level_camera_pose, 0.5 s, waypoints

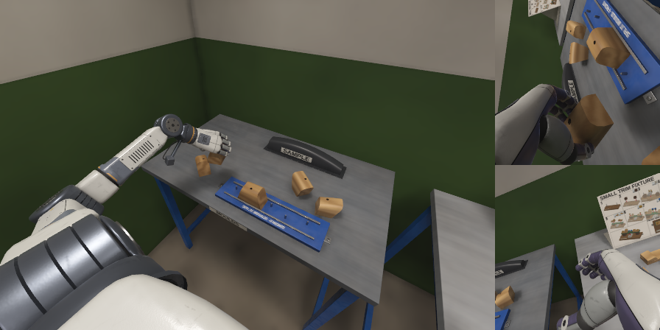R 538 405 35, -45 57 69, 84 0 54, 82, tips 15 -1 125, 21 95 126, 4 95 125, -12 96 122, -28 96 106. L -116 489 612, 17 77 62, -96 -2 28, 51, tips 15 -13 125, 21 -79 125, 4 -78 125, -13 -76 122, -27 -74 109. Base. Camera 1534, 0 68 74, 100 0 0
R634601259455557569584500554082t500500500i500500500m500500500r500500500l500500500 L471622403517577562404498528051t500500500i500500500m500500500r500500500l500500500 B500500500

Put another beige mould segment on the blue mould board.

Rm500499500r500501500l500501500 L510626379480576562404498471036t500479497i500511498m500508498r500503499l500499500
